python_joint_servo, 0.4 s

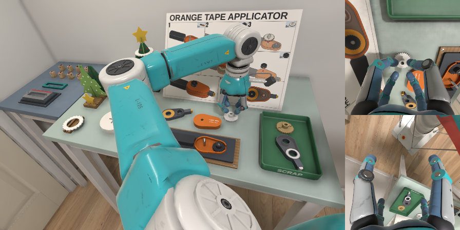R joints 108 21 -69 107 106 -90 19, 287 43 152, 0 0 -100, 0 100 0, 126, tips 0 -73 123, 72 0 123, 0 72 123, -72 0 123. L joints 59 75 -49 99 -93 93 -82, 471 399 46, 0 1 -100, -47 -88 -1, 28, tips 0 21 123, 21 0 123, 0 -20 123, -21 0 122. Torso joints 353. Camera 17 249 465, 55 49 -68, 57 -81 -12
right.servo_j([1.890, 0.372, -1.197, 1.869, 1.847, -1.570, 0.333])
right.gripper.move(0.126)
right.move_thumb(0.000, -0.073, 0.123)
right.move_index(0.072, 0.000, 0.123)
right.move_middle(0.000, 0.072, 0.123)
right.move_ring(-0.072, 0.000, 0.123)
left.servo_j([1.024, 1.301, -0.847, 1.723, -1.616, 1.632, -1.438])
left.gripper.move(0.028)
left.move_thumb(0.000, 0.021, 0.123)
left.move_index(0.021, 0.000, 0.123)
left.move_middle(0.000, -0.020, 0.123)
left.move_ring(-0.021, 0.000, 0.122)
torso.move(0.353)

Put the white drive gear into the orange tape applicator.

left.servo_j([0.984, 1.284, -0.865, 1.717, -1.652, 1.585, -1.443])
